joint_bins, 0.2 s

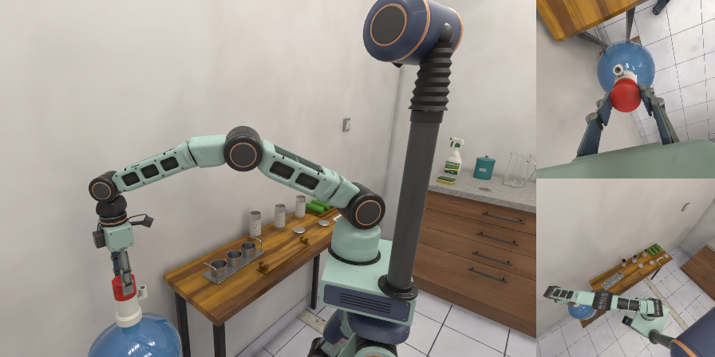R joints -30 57 -12 56 10 68 139, 628 274 161, 1 0 -100, -87 49 -1, 56. Torso joints 394. Base. Camera 23 800 684, 31 -90 -30, -94 -33 1

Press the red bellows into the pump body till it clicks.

128 128 128 129 128 127 128 86 128 128 128 128
